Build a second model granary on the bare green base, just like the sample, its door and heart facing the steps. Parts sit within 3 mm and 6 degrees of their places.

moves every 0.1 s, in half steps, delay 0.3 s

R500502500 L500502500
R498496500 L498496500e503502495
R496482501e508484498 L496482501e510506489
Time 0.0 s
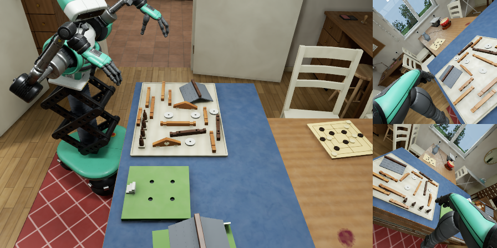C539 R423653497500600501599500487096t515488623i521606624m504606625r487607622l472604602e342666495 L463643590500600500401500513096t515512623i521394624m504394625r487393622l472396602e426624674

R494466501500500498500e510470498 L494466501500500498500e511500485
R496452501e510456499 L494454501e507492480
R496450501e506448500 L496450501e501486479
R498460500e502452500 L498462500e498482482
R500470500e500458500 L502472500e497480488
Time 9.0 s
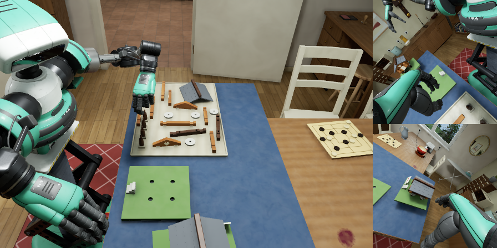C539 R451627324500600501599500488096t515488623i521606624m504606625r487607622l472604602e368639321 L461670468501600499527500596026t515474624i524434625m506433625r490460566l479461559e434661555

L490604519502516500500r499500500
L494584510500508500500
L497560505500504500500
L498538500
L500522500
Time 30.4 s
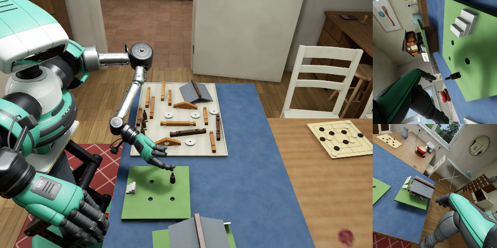C539 R451627323500600501599500488096t515488623i521606624m504606625r487607622l472604602e368639321 L488697433586546522474503596096t515511623i523399626m506398625r490460566l479461560e457643523

L501492518500504508500t500486502i500510501m500509500
L501484537498510515500t500484501i500512501m500511500
L501484562496518524500t500488500i500510500m500511500
L499488579494522533500t500491499i500509499m500511499e431454627
L494492588495526538500t500489500i500510500m500512500e414444623
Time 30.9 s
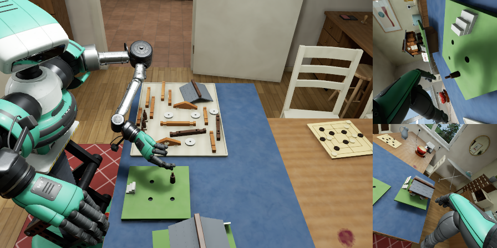C539 R451627323500600501599500488096t515488623i521606624m504606625r487607622l472604602e368639321 L488696436585549520476502597087t515502625i523403626m506400626r490460566l479461560e456642526

L487494586498526540500t500486500i500510500m500512500
L483496572499524535500t500487500i500512500m500512500
L482498560498522533500t500490500i500511500m500512500
L482502552500520531500t500493500i500512500m500512500
L485502545501518527500t500499500i500501500m500501500
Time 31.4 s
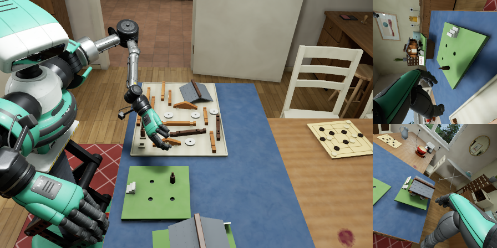C539 R451626324500600501599500488096t515488623i521606624m504606625r487607622l472604602e368639321 L486694456568573502496501600052t515484625i523418626m506418625r490460566l479461560e438631554

L486502541504514524500t500501500i500502500m500501500e469462510
L485502539503514522500t500501500i500502500m500501500
L473506546505518528500t501494499i500506499m500506499r500500499l500500499
L460508555507524535500t500497500i500503500m500503500r501500500l501500500e465554534
L451510560510530539500t500496499i500502499r501500500e473552525
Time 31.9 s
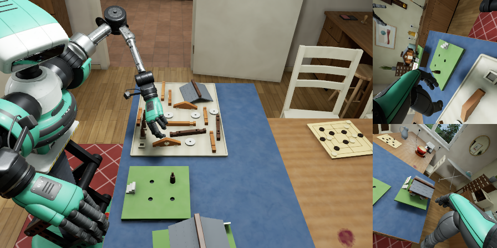C539 R451627323500600501599500488096t515488623i521606624m504606625r487607622l472604602e368639321 L480694469548588493513501599035t515478624i523428626m506428625r490460566l479461560e424620563

L445514559512530540500t500502500i501500500r500500501l500500501e485540514
L443516552514528538500t500501500i501500500m500501500e492528510
L441520546515526535500i500499501e499518504
L450524538514522530500e504510501
L461528526512516522500i499500500e505506497
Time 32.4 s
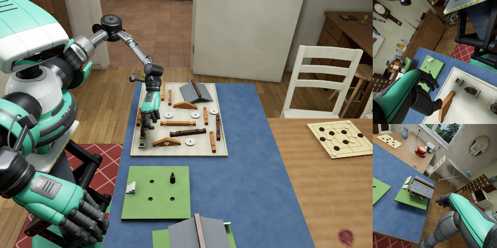C539 R451626324500600501599500488096t515488623i521606624m504606625r487607622l472604602e368639321 L468696482520598492534501594028t515474624i524432625m506431625r490460566l479461560e418631569

L475528517509510512500
L489524507
L496518501
L500508500500500502500
hold
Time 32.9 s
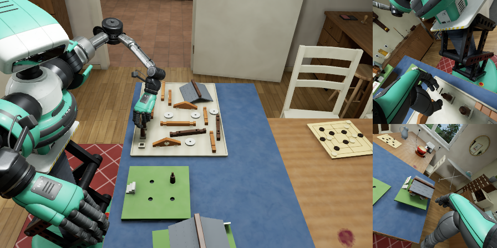C539 R451627324500600501599500488096t515488623i521606624m504606625r487607622l472604602e368639321 L458702490501600500547500588029t515475624i523432625m506432625r490460566l478461560e418634570

hold
L500518502
L500534502500500498500
L500546502
L500546500
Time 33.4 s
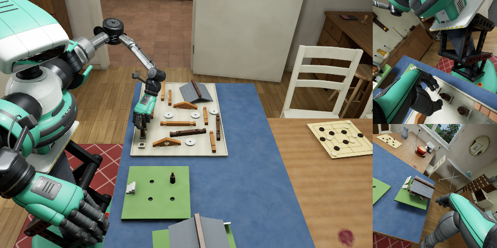C539 R451627323500600501599500488096t515488623i521606624m504606625r487607622l472604602e368639321 L457703490500600500547500588029t515475624i523432625m506432625r490460566l478461560e419635569

L500540500e505512497
L500530500t500498500i500503500m500502500e502510500
L500518500t500496500i500505500m500505500e500506500
L500510500
L500506500t500496500i500505500m500505500
